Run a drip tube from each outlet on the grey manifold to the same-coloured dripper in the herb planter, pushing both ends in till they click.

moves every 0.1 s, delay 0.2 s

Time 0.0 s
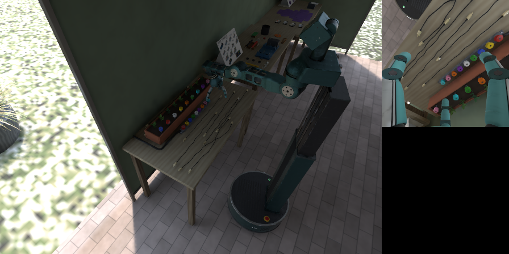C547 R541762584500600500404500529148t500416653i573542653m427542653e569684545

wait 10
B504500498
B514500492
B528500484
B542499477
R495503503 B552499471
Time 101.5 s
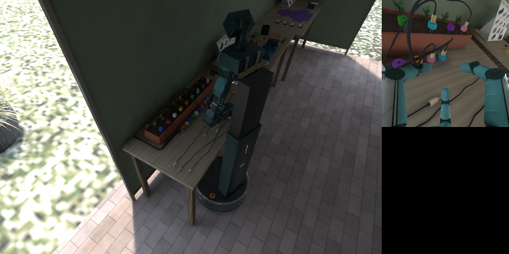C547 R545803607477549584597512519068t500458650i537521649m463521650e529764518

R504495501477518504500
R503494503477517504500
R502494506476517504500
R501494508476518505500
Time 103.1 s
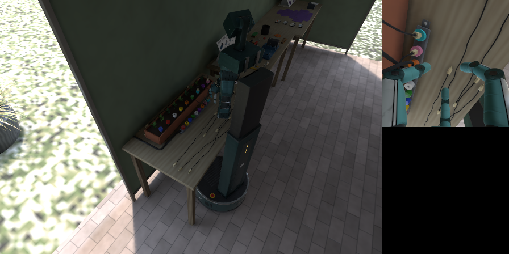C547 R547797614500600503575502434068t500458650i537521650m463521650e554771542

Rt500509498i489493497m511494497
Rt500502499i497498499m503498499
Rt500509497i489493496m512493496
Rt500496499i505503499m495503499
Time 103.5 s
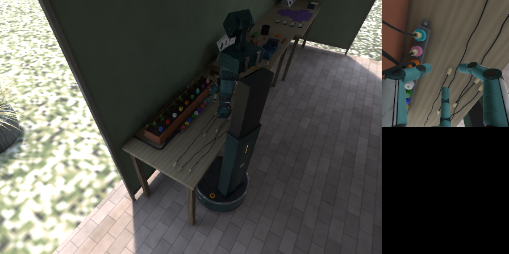C547 R547797614500600503575502434057t500463649i531518649m469518649e554771542

Rt500501500i498499499m502499499
R501494502t500495499i506504499m493504499
R502480505499501501500t500501494i501501494m499501494
R501467512500500500500t500509498i490494496m510494496
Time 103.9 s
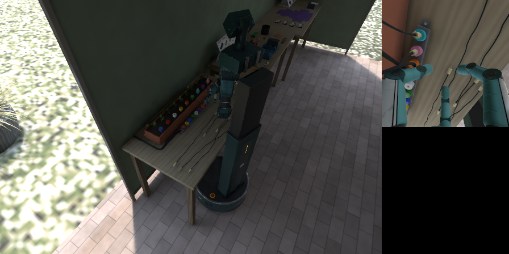C547 R547797614500600503575502434055t500463648i530517647m470517648e554771542

R498462521504496497500t500499499i502501498m499501498
R493465526509490493500t500501498i499499499m501499499
R487471524514484491500t500508496i490494494m510494494
R481476520517480490500t500499497i503501498m497502498
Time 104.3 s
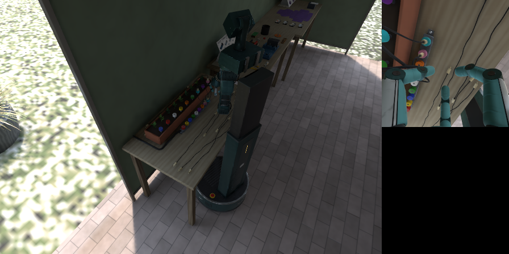C547 R547784620502600507578503437049t500466645i528516643m472516644e555770553

R476480516517479489500i505503500
R472482514516478489500t500493500
R470484511515477489500m496502501
R467485508515477489500
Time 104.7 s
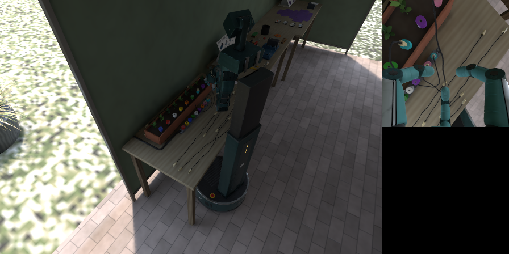C547 R539774629512594532592501462052t500465642i529517641m471517641e553769559

R465486505515477490500
R463488501515476490500
R463489497514476490500
R462490494514476490500
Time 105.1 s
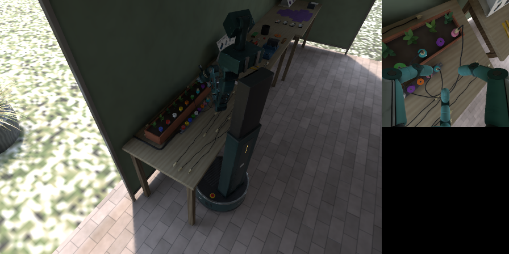C547 R525767633512582555599490494056t500464642i532518642m468518642e549769560

R462491492514476490500
R463492490514476489500
R463493487514476489500
R463494484514476490500
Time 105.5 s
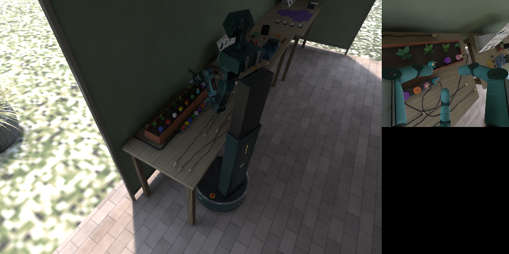C547 R509763631501568573593473524056t500464642i532518642m468518642e546769556

R464495481514476490500
R465496480514477490500
R466497478514476490500
R467498476514476490500
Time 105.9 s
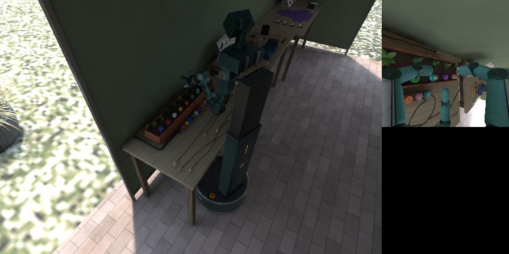C547 R493760624483553583575452546056t500464642i532518642m468518642e545770552

R468498475514476490500
R469499473515476490500
R471500472515476490500
R472501470515477490500
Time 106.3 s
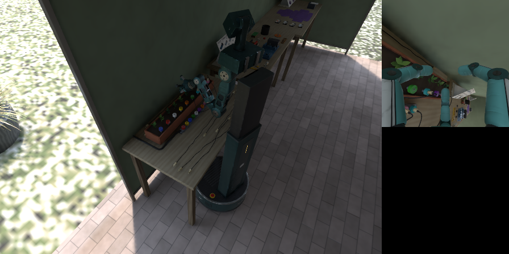C547 R478759614461539583548432555056t500464642i532518642m468518642e546770548

R473501469515477490500
R475501468516477491500
R476502467516476491500
R478503466516476491500
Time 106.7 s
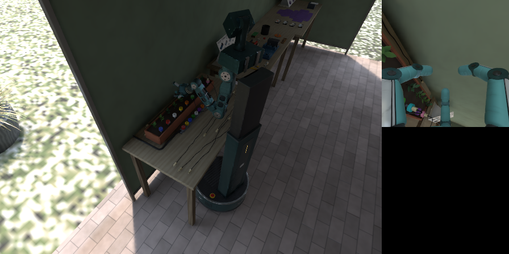C547 R465759601439529574519415549056t500464642i532518642m468518642e547771545

R480504465516477491500
R481505464516477492500
R482505463516476492500
R483505462516476492500
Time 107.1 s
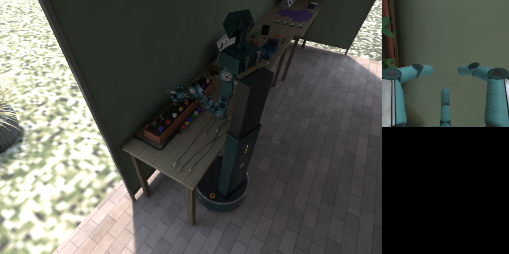C547 R456760587421523556493405529056t500464642i532518642m468518642e549771543

R485506462517477493500
R487506462517477493500
R489507461517477493500
R490507461517477493500
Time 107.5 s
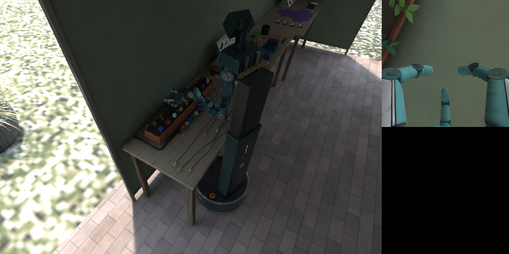C547 R448762570408521532477403500056t500464642i532518642m468518642e550771542

R491508460517476493500
R492508460517476494500t500501499i499499499m501499499
R494510460517477494500
R497510460517477494500t500502499i498499500
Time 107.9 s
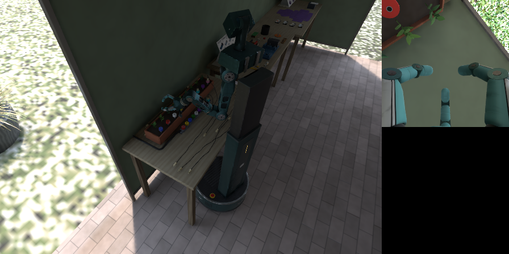C547 R444765553404527506473409468056t500464642i532518642m468518642e550771541

R498510460517477495500t500506498i493496498m506496498
R500511460518476495500t500502496i498499496m502499496
R501512460518476495500t500504499i494496497m507496497
R502510468514481496500t500497501i502501499m498501499
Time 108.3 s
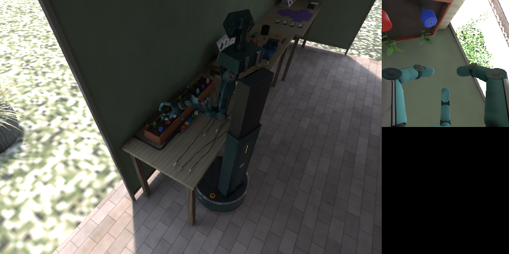C547 R442770535409536482482423438048t500468640i528516640m472516640e548771541

R501505483507490498500t500501501i498499499m502499499
Rt500499499i503502500m497502500
Rt500500498i502501499
R500500501500500500500m498501500
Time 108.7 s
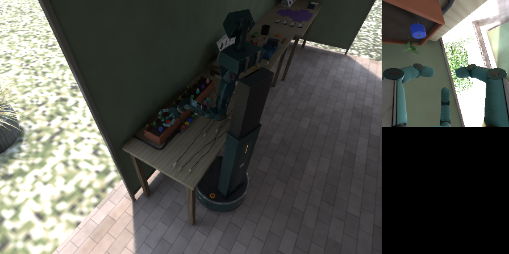C547 R443774524416544469494436424046t500468639i526515638m473515638e546771540

hold
hold
R502506484507491498500t500501499i499499499m501499499
R505511468514482496500t500504498i495497498m505497498
R507514461518477496500t500501499i498499499m501499499
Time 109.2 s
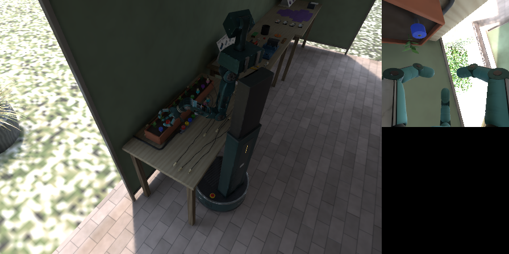C547 R443774524416544469494436424049t500467638i528516637m472516638e546771540

R508515461518476496500t500506497i492496496m507496496
R510515462518476496500t500499500i500500501m499500500
R511516463518477495500t500500501i498499500m503498499
R513517465518477495500t500500502i502501502m499501502
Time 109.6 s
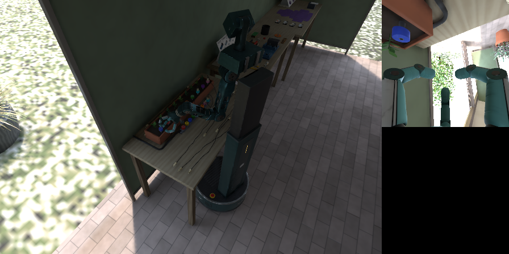C547 R446779509430557458515454412042t500470636i525514635m475514636e543770537

R514517466518477496500t500503501i500500501m501500501
R515518467518477496500t500504499i497498499m503499499
R516519467519478495500t500502499i499499500m501499500
R517521469519478495500t500503498i496498498m504498498
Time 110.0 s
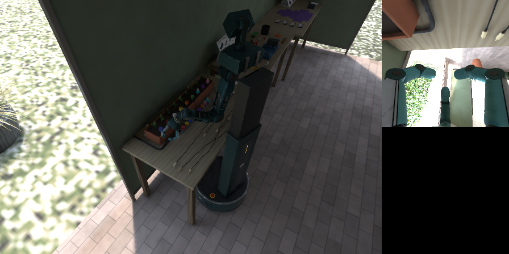C547 R452787494449574455543476413039t500472637i524514636m476514636e540770533

R517521470519478495500t500501501i500500501m501500501
R517522473519478494500t500502499i496498498m504498498
R517524474519479493500t500500501i501500501m499500501
R517530476518483492500
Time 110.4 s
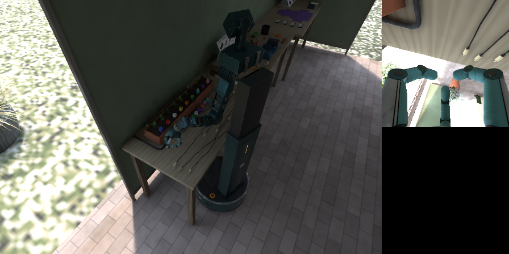C547 R459796481469588464568495427033t500475635i521512635m479512635e537768527

R516534478516487490500
R511530484512492490500
R506521491508497493500
R502511497504499496500
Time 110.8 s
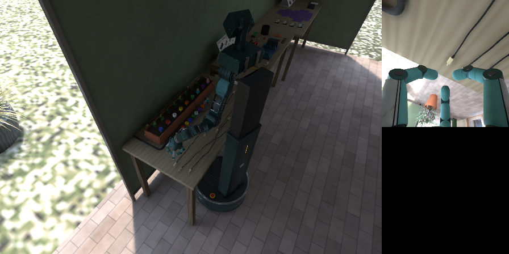C547 R466808471487598483584502446033t500475636i521512636m479512636e533765519

hold
R500500501500500500500
hold
R500502500
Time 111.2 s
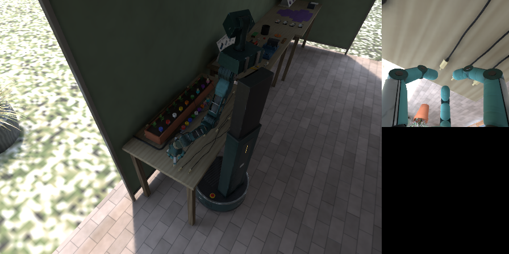C547 R468814469495599491586500449033t500475636i522512636m479512636e530763514

R499513501500501500500
R499525503
R499529504
R500525503
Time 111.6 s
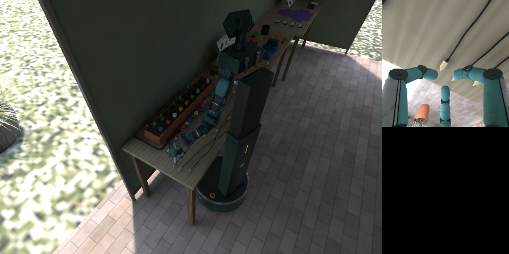C547 R468816469494599491586500449033t500475636i522512636m479512636e530763515

R500518501
R500513500
R500508500
R500505500
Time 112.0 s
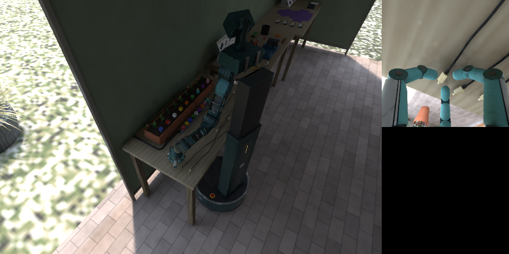C547 R468827470495599491586500448033t500475636i522512636m479512636e530763515

hold
hold
Rt500503500i498499500m502499500
Rt500505500i496498500m504498500
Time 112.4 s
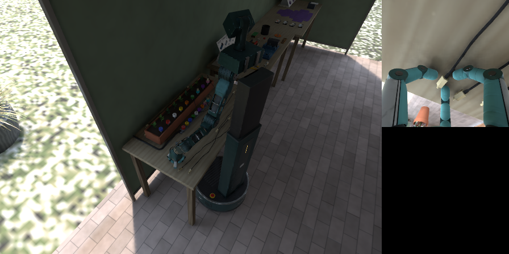C547 R468829470494599491586500448033t500475636i522512636m479512636e530763515

hold
Rt500504500i496498500m504498500
Rt500503500i496498500m504498500
Rt500503500i496498500m504498500
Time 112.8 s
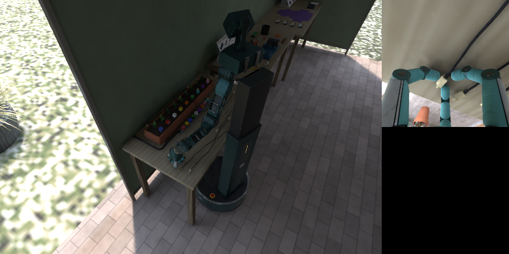C547 R468829470494599491586500448025t500480636i518511636m482511636e530763515

Rt500503500i496498500m504498500
Rt500499500i496498500m499500500
Ri496498500
Rt500500499i501500500m501500499
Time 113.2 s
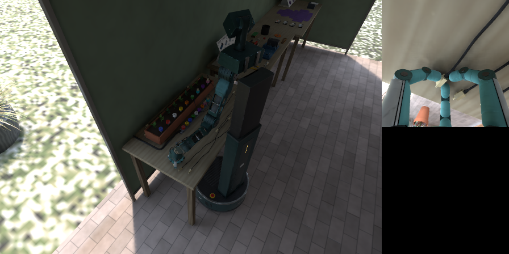C547 R468829470494599491586500448018t500482637i514508636m485509637e530763515

Rt500510494i491495492m512493492
Rt500517488i481489482m522488482
Rt500520485i477487477m524486477
R500497500t500520486i480488481m522487479
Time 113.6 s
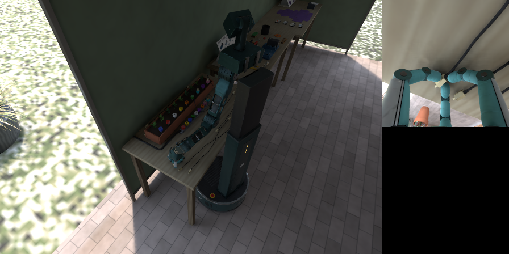C547 R468829470494599491586500448014t500483636i511506634m487508635e530763515

R500494500t500521485i481489481
R500489500t500523484m520489481
R500484500t500522486i485491486m517490485
R500480500t500521487i487492488m515492487
